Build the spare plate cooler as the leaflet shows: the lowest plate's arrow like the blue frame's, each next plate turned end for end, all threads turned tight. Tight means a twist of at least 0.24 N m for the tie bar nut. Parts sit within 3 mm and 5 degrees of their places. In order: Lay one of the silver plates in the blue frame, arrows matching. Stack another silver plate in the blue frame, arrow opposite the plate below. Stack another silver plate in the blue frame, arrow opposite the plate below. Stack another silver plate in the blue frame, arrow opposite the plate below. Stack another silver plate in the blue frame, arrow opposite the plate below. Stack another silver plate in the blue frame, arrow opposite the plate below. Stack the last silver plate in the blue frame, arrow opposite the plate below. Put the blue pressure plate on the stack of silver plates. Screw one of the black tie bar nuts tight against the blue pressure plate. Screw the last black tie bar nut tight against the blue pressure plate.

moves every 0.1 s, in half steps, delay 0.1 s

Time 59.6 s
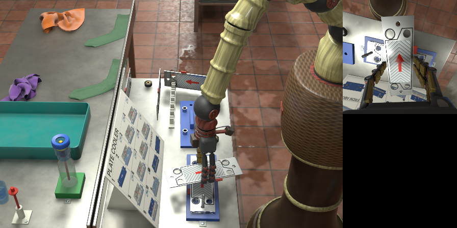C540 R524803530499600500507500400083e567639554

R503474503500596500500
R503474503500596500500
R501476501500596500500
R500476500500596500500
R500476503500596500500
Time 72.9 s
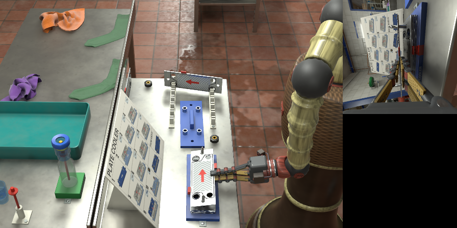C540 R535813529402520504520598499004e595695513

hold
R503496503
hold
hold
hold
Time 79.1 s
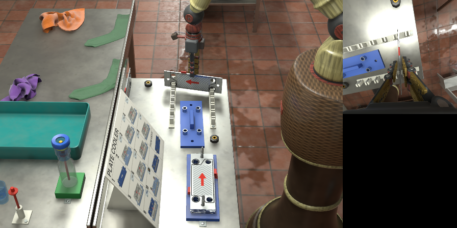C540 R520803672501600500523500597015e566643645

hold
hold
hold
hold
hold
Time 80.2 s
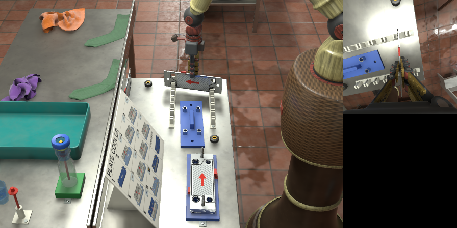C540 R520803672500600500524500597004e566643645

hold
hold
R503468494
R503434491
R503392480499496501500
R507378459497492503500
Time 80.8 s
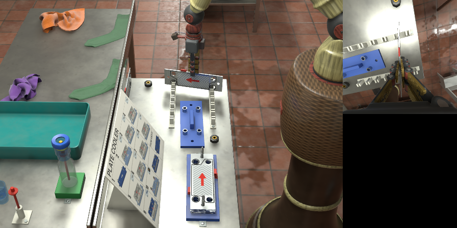C540 R520796671500600500524500597005e570635642

R509390422492474503500
R514424388486452500500
R514464374477430497500
R511492377472414495500
R512506388470406490500
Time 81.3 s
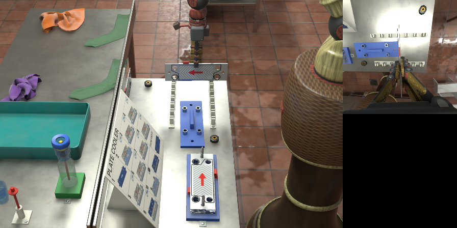C540 R523777648501599490487510599004e576622629

R513510398470404488500
R515510402473406485500
R517510402477406480500
R517510402481404476500
R515510402484404473500
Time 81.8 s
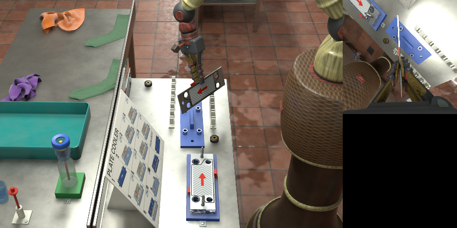C540 R526780623529594481424535554004e564631618

R515510405488406472500
R513508407494408472500
R517508408500408472500
R516508409504406473500
R515510411510406473500
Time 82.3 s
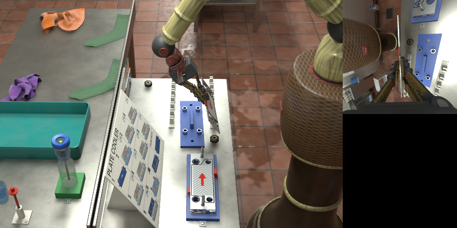C540 R528783599556582513420558483004e553643590

R513510412514406474500
R513510412518408476500
R510508412521408481500
R509508414524408484500
R508506412525406488500
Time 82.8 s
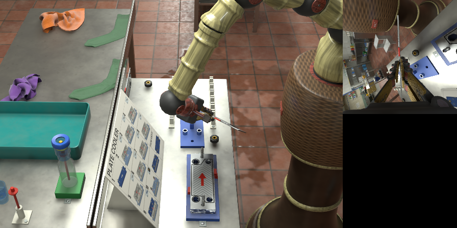C540 R530786576538564566466577445004e559654552

R509508414527406493500
R506508411528406497500
R508510412530408504500
R505510407528408508500
R507516398526408511500
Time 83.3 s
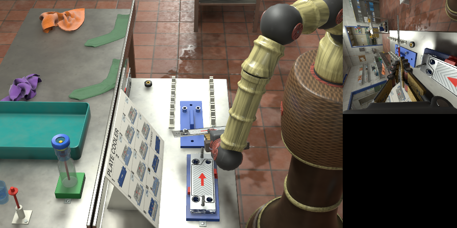C540 R532789552474542587511591459004e580663521

R507524387523412514500
R509542383517428514500
R510562390511448511500
R505572426506472506500
R503568469
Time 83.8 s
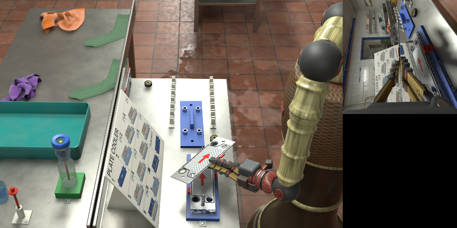C540 R534799523424524560519597485004e599683503

R500542497
R500516506
R503500506
hold
hold
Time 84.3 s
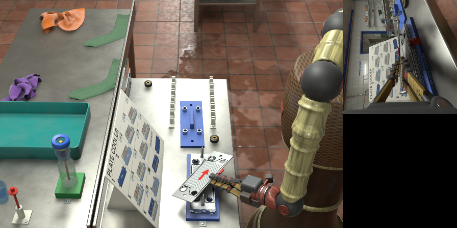C540 R534807521423524559519597485004e599688502

hold
hold
hold
hold
R501494507
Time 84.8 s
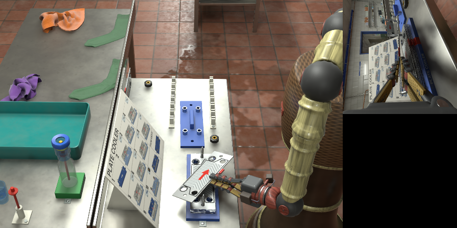C540 R534807521423524559519597485004e598688502

hold
hold
R503496503
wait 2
R503512503
R504524501499500501510
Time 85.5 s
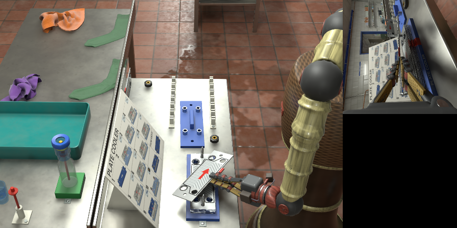C540 R534807522423524559519597485004e598688502

R504522501499500501508
R503506500
hold
hold
hold
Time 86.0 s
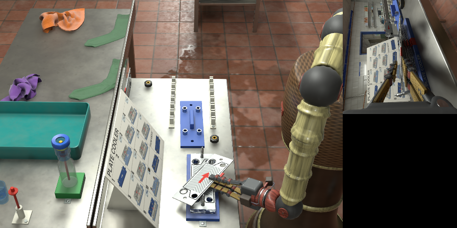C540 R534811522423524559519597485014e598692502

R501496501499500499500
R501494501490498487500
R503492503480498475500
R503490503471500464500
R503492503468500458500
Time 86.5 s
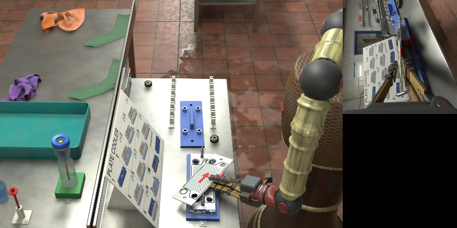C540 R534811522426538555530593477014e596679506

R503492500466500455500
R503494500466500455500
R501496501466502455500
R501496501467502456500
R501490501470500459500
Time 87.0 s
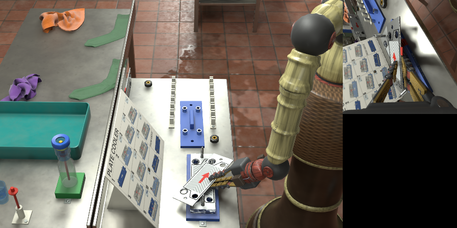C540 R534810522447576539560565454014e587655521

R503482500471500464540
R503474500473500465540
R501468501474500466540
R492474509477500469540
R485486516478500471540
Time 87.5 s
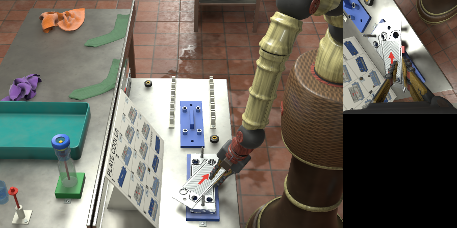C540 R534805522474595518575532443017e579641537

R478498520480500472540
R475504520481500473540
R478508523483500475540
R475510523486500480540
R469510526491500489540
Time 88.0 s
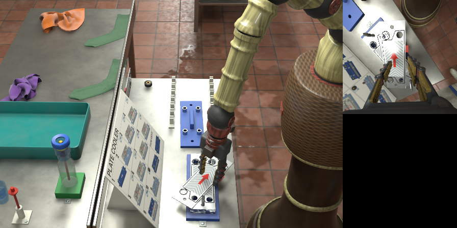C540 R528806527496600503580505440059e567641549

R475508523496500496538
R487504513
R499498504
hold
hold
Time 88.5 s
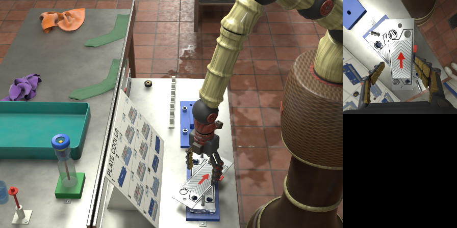C540 R523808530500600500580500440102e564643552

hold
R504508501
R507516499500502500500
R507524499
R504520499500500500471
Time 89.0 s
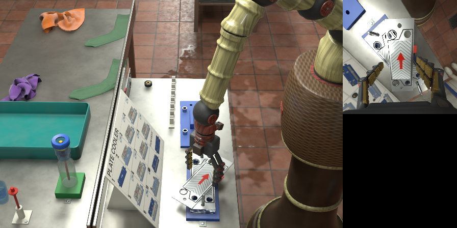C540 R524810530500600500579500439102e563646551

R504514501500500500500
R503504500
hold
hold
hold
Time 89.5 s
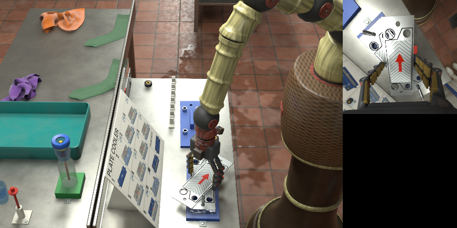C540 R524813530500600500579500439089e562648550

hold
hold
hold
hold
hold
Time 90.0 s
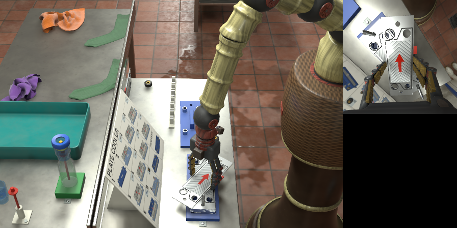C540 R524813530500600500579500439083e562648550

R503472503500504500500
R503448503500514500500
R501442501500544500500
R503458503500574500500
R501472501500592500500
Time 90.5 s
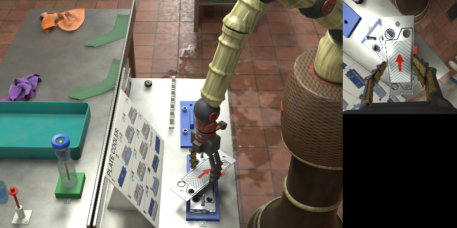C540 R524805530500600500559500419083e565641553

R500476500500594500500
R501476501500594500500
R503476503500596500500
R503476503500596500500
R501474501500596500500
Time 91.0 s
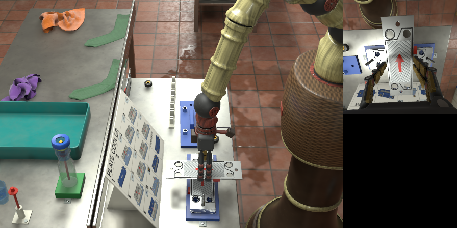C540 R524800530500600500480500402083e568637554

R501476501500594500500
R501476501500594500500
R500478503500596500500
R500478503501596501500
R501486504501594501500
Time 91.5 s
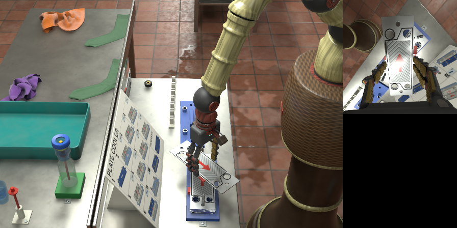C540 R524795530500600501414500449083e570634555

R501492501500590500500
R501506501500576500500
R500516503499556501500
R503516503499530501500
R501506501
